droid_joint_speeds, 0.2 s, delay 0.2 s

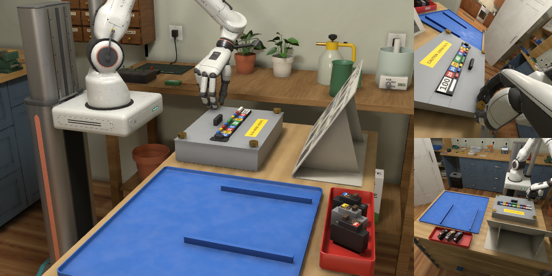R joints -39 18 115 -48 94 127, 407 167 94, 0 1 -100, -30 -95 -1, 29, tips 21 40 177, 33 90 178, 9 90 178, -14 59 81, -31 59 73. Torso joints 578. Base. Camera 950 -1406 599, -32 87 -36, 94 34 -2

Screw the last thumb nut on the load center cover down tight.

[-0.18, -0.58, 0.76, -0.54, -1.06, -0.56, 0.78, 0.000, 0.000, 0.000, 0.000, 0.000, 0.000, 0.000, 0.000, 0.000, 0.000, -0.003, 0.009, 0.004, 0.001, 0.008, 0.000, 0.000, 0.000, 0.00]
